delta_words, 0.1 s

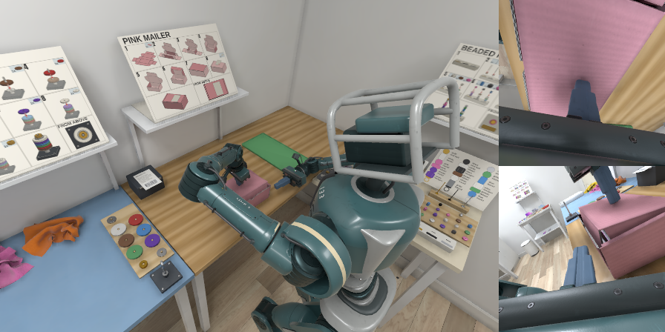R 164 772 782, -81 12 -57, -53 22 82, 0. L -4 756 779, 13 96 24, -69 -9 72, 0. Base. Camera 1663, 3 65 76, 100 -5 0

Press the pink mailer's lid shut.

R left 26 down 13 near 29 tipaway 5 cw 6 tipright 5 L right 1 down 15 near 2 tipaway 0 B500500500
